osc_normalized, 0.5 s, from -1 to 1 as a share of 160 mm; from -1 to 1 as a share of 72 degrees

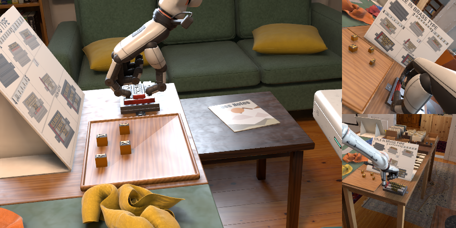R 625 -106 39, 0 -1 -100, 99 13 0, 19, tips 24 38 154, 24 95 156, 9 62 104, -14 57 89, -31 57 81. Camera 503 997 474, 4 -91 -40, -100 -2 -5

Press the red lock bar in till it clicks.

[-0.007, -0.013, 0.034, 0.000, 0.000, 0.000, 0.73, 0.000, 0.000, 0.000, 0.000, 0.000, 0.000, 0.000, 0.000, 0.000, 0.000, -0.002, 0.024, 0.002, -0.002, 0.016]
